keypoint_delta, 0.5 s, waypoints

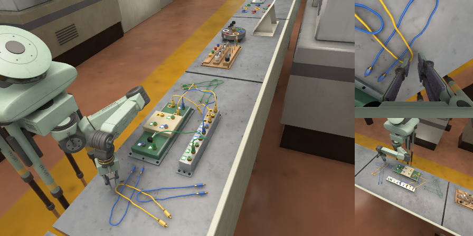R -353 833 616, -8 100 -4, -90 -9 -43, 20. Base. Camera 893, -6 63 77, 100 9 0

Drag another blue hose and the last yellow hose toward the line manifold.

R502537501501500499501500499
